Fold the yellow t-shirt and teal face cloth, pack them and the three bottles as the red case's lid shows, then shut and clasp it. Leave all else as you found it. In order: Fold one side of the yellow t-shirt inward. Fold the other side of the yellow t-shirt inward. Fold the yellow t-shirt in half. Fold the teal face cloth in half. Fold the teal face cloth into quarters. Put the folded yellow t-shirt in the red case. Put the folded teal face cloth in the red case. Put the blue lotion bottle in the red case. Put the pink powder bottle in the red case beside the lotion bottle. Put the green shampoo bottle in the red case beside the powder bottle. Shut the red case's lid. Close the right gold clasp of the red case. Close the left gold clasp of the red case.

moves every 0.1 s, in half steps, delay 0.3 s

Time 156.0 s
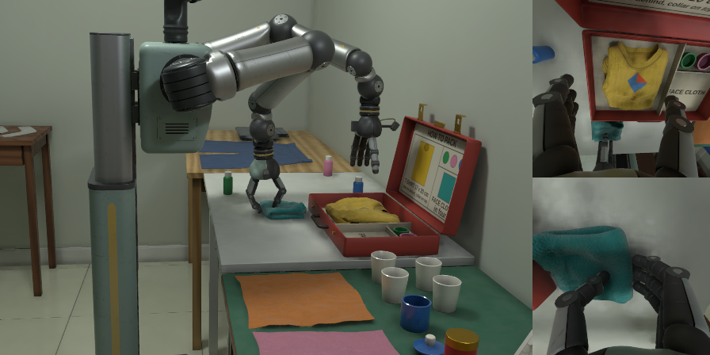C513 R503624681508600501401509486033t500474645i523525647m500525647r477524647e529507632 L578592684501600493514493401126t500576645i523426646m500426647r477426647e511495723

hold
R498504500
R500504500
R500504498
hold
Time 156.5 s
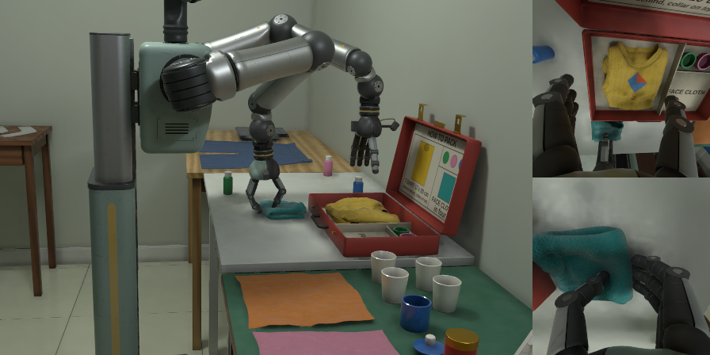C513 R503625681508600502401509486033t500474645i523525647m500525646r477524647e529507632 L578592684501600493514493401126t500576645i523426646m500426647r477426647e511495723

hold
R498502498
hold
R498502500
Rt500499500
R498502498
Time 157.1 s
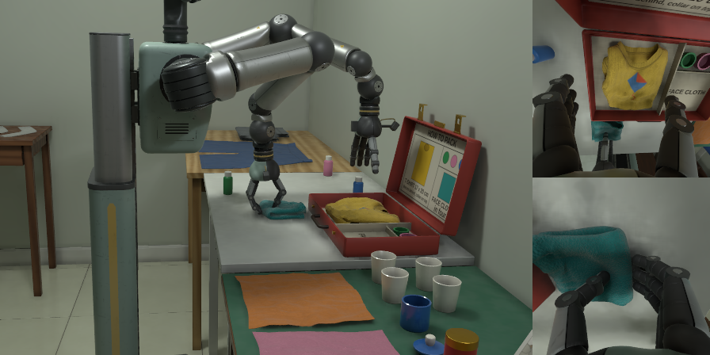C513 R503626681509600502401509486033t500474645i523525647m500525646r477524647e529508632 L577592684501600493514493401126t500576645i523426646m500426647r477426647e511495723

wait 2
Rt500503500i500496500m500497500r500496500
R500502498t500504500i500494500m500495500r500495500
R502504500r500495500
R502504500t500504501i500494500m500495500r500495500
Rt500504501i500494500m500495500r500495500
R500502498i500494500m500495500r500495500
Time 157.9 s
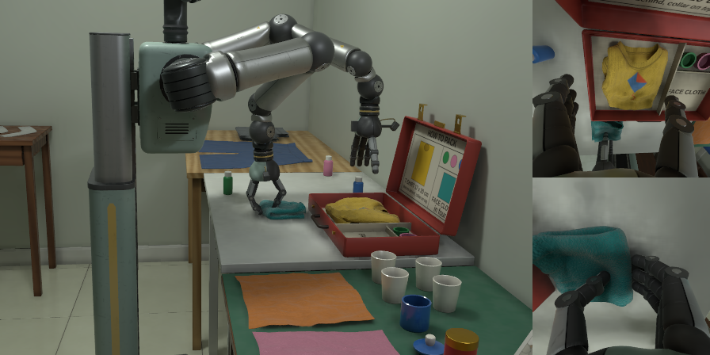C513 R503626681509600502401509486028t500476644i523521647m500522647r477521647e529508632 L577592684501600493514493401126t500576645i523426646m500426647r477426647e511495722

R502504498t500505500i500494500m500495500r500494500
Rt500506500i500494500m500495500r500494500
R500504498i500493500m500494500r500494500
R500504498t500500499i500493499r500494499
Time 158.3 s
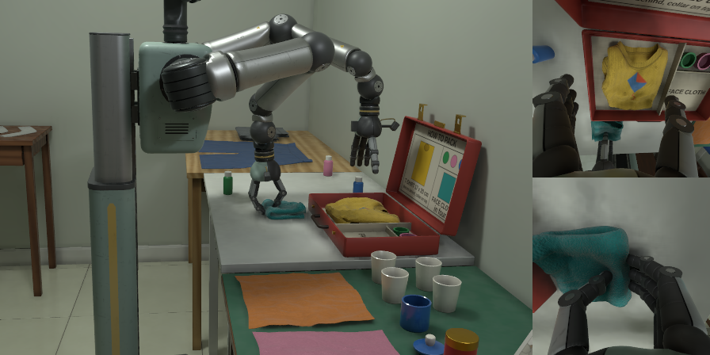C513 R504626681509600502401509486021t500478645i523515647m500517647r477516647e529508632 L577592684501600493514493401126t500576645i523426646m500426647r477426647e511495722

R500504498t500500499i500492499m500493499r500493499
R502504498i500492499m500493499r500493499
Ri500493499m500493499
Rt500499500i500493499m500493499r500494499
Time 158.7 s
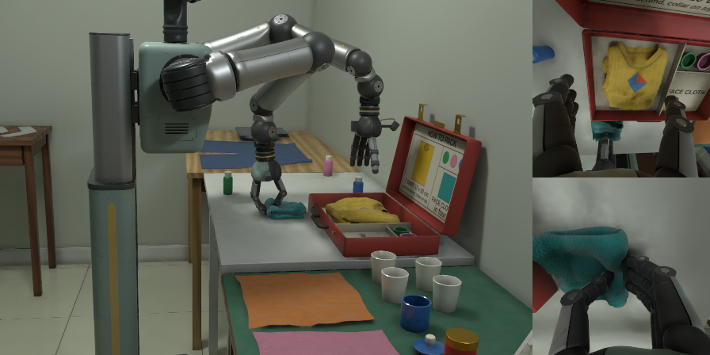C513 R504626681509600502401509486016t500480645i523511648m500515648r477512647e529508632 L577592684501600493514493401126t500576645i523426646m500426647r477426647e511495722

R500504500m500492499r500494500
Rm500492499r500494500
Rt500500501m500492499r500494500
Ri500496499m500491499r500495499
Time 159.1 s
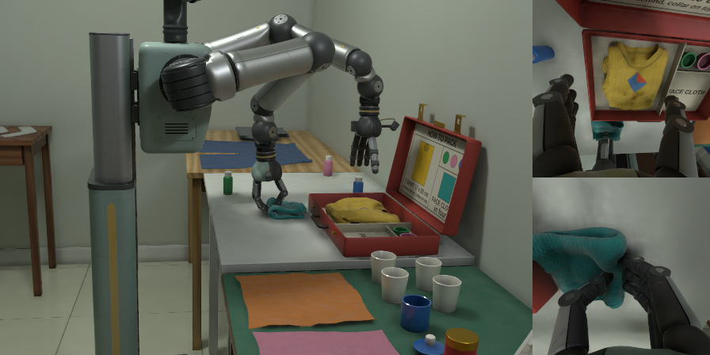C513 R505626681509600502401509486015t500479645i523506648m500511648r477507647e529508631 L577592684501600493514493401126t500576645i523426646m500426647r477426647e511495722

Rt500505499i500495498m500494497r500495498
Rt500511497i500492497m500492496r500493497
Rt500516495i500490496m500490495r500491496
Rt500515495i500491496r500492496
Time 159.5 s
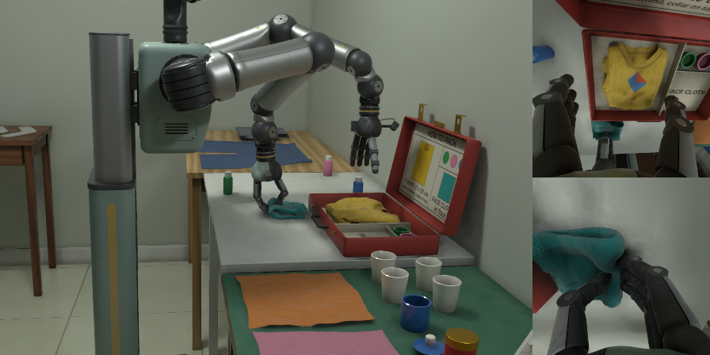C513 R504626681509600502401509486013t500476645i523503648m500507649r477503648e529508631 L577592684501600493514493401126t500576645i523426646m500426647r477426647e511495722

hold
R498504498
hold
hold
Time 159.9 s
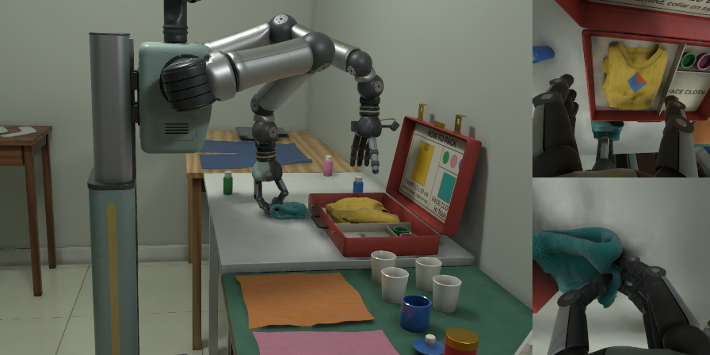C513 R505626681509600502401509486011t500478644i523501647m500507648r477498646e529508631 L577592684501600493514493401126t500576645i523426646m500426647r477426647e511495722

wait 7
R500492498500500504500 L498498502502500498500
R504478498500500508500 L496496506502500496500
R508460500499500510500 L495494512502500492500
R512444501497500510500 L495492514503502490500
R514432501497500510500 L493492518503502490500
R516428499 L493492520503500490500
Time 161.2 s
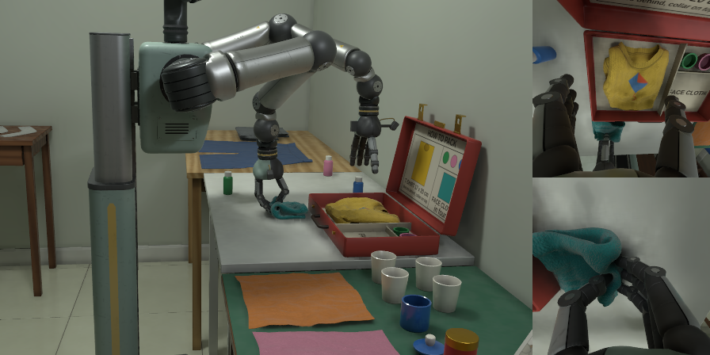C513 R505624681506600501401506486010t500479644i523500647m500507648r477498645e530507629 L577592685502600494514493401126t500576645i523426646m500426647r477426647e511494723

R520428495500500504500 L493494522505500490500
R522428493e492452467 L493494522505502488500
R525430490500500500500 L493494522505502488500
R529430488 L493496522503500490500
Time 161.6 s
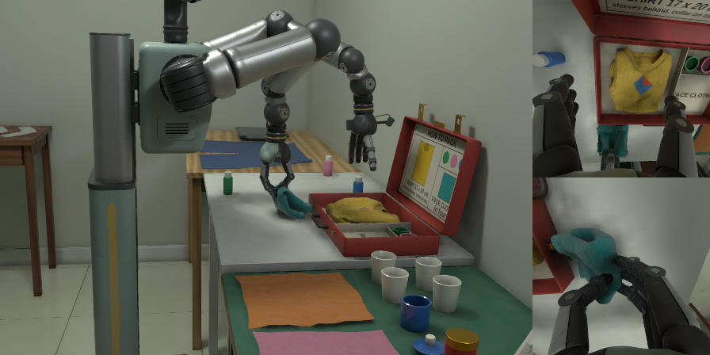C513 R509610682500600500401500486010t500479644i523500647m500507648r477497645e531499622 L577591689509599496512494401126t500576645i523426646m500426647r477426647e508491729

R531436478500500496500 L493498524503500490500
R536442468500500494500 L493498524505502488500
R537448458500500494500 L493496524505502488500
R537456452500500494500 L493496524503500490500e490506529
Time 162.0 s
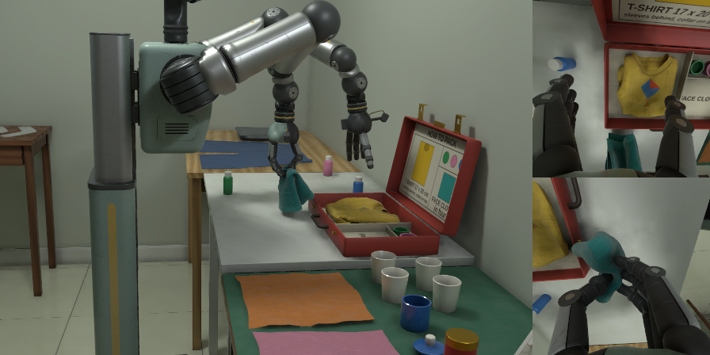C513 R515595680499600500401499486010t500479644i523500647m500507648r477497645e529489614 L575590694517598499511497401126t500576645i523426646m500426647r477426647e505489735

R539464448502500492500 L493498524503500490500e490510531
R541470446500500492500 L492500526505502490500e490510529
R544478445500500494500 L492500526503502488500
R546484443500500494500 L492500528503502488500
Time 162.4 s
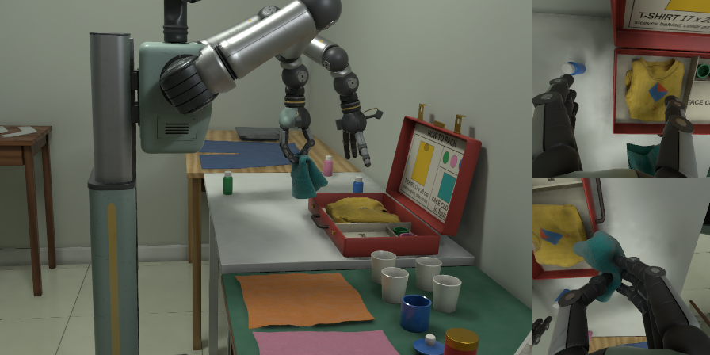C513 R524583670504600501401504486010t500479644i523500647m500507648r477497645e528480599 L574589700526596501510498401126t500576645i523426646m500426647r477426647e501489743

R548490443500500492500e493494443 L492502530501502488500
R548492443500500492500e493496447 L492502530501502490500
R548492443500500492500e493500445 L494504532501504490500e484518539
R548494443500500494500e495502448 L496504532501504490500e483530545
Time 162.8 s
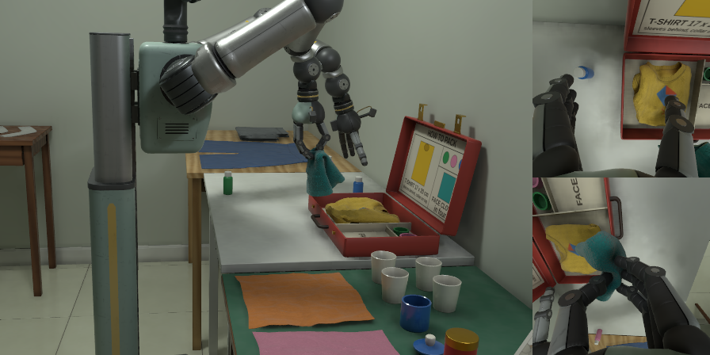C513 R535579659509600502401509486010t500479644i523500647m500507648r477497645e527478586 L573590706534594503508500400126t500576645i523426646m500426647r477426647e497490750

R550496445500500494500 L494508532501502490500e481530545
R552494445500500492500 L494508532501502488500e481530541
R550496445500500492500 L494508530501502490500e479532541
R549496447500500494500 L496508530501502490500e480530537
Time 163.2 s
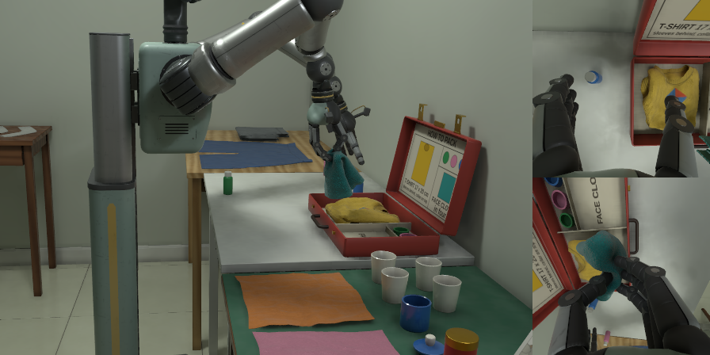C513 R544578648513599503402513486010t500479644i523500647m500507648r477497645e526478577 L572591713541591502506500400126t500576645i523426646m500426647r477426647e494493757

R553498449500500492500 L496510532501504490500e478522533
R555500451503500490500 L496510530501504490500
R557506453503500486500 L496510530501502490500
R557508455501500486500 L496510530500502492500
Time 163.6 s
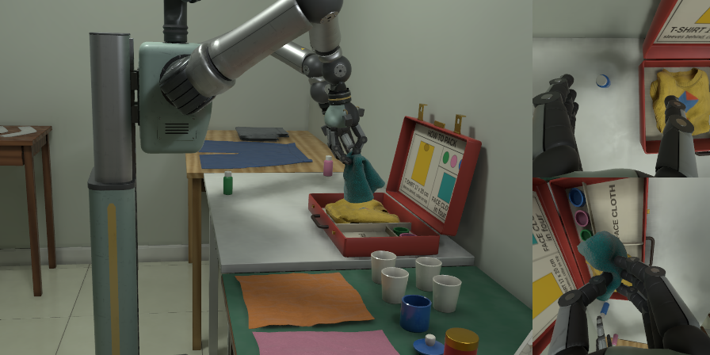C513 R558577635518598503403518486010t500479644i523499646m500507648r477497645e524480565 L572593720548587502504500400126t500576645i523426646m500426647r477426647e487500768

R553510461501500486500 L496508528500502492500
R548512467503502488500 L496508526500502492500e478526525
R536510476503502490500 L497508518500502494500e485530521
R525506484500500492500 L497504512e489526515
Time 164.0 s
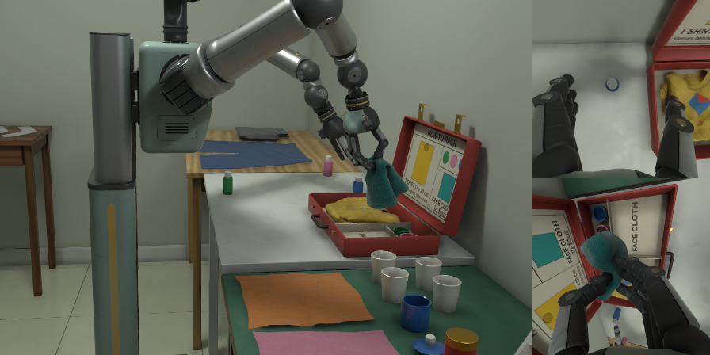C513 R569578627526597505404526486010t500479644i523499646m500507648r477497645e523483559 L571595726553585501502500400126t500576645i523426646m500426647r477426647e483502772

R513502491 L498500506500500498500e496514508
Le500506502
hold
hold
